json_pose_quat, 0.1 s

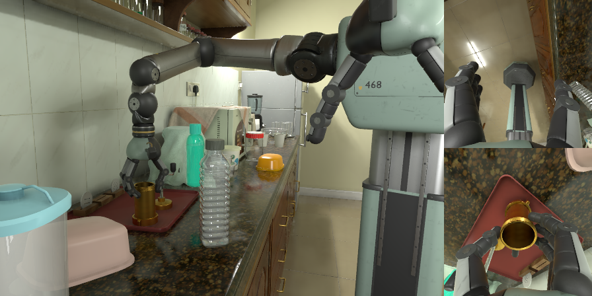R 409 -560 937, 0 -1 -100, 93 -36 0, 55, tips 0 -37 144, 23 26 146, 0 36 146, -23 27 146. L 585 63 1152, 0 0 -100, 0 -100 0, 126, tips 0 76 145, 23 -74 147, 0 -74 147, -23 -74 147. Base. Camera 964 137 1191, -78 -61 -16, -61 79 1
{"right": {"position": [0.409, -0.560, 0.937], "rotation": [0.003, 0.825, 0.565, -0.001], "gripper": 0.055, "thumb": [0.000, -0.037, 0.144], "index": [0.023, 0.026, 0.146], "middle": [0.000, 0.036, 0.146], "ring": [-0.023, 0.027, 0.146]}, "left": {"position": [0.585, 0.063, 1.152], "rotation": [0.001, -1.000, 0.000, 0.001], "gripper": 0.126, "thumb": [0.000, 0.076, 0.145], "index": [0.023, -0.074, 0.147], "middle": [0.000, -0.074, 0.147], "ring": [-0.023, -0.074, 0.147]}, "base": [0.000, 0.000, 0.000]}

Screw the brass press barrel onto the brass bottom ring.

{"right": {"position": [0.407, -0.561, 0.936], "rotation": [0.002, 0.827, 0.562, -0.004], "gripper": 0.069, "thumb": [0.000, -0.045, 0.144], "index": [0.023, 0.039, 0.146], "middle": [0.000, 0.044, 0.146], "ring": [-0.023, 0.040, 0.146]}, "left": {"rotation": [0.000, -1.000, 0.000, 0.001]}, "base": [0.000, 0.000, 0.001]}
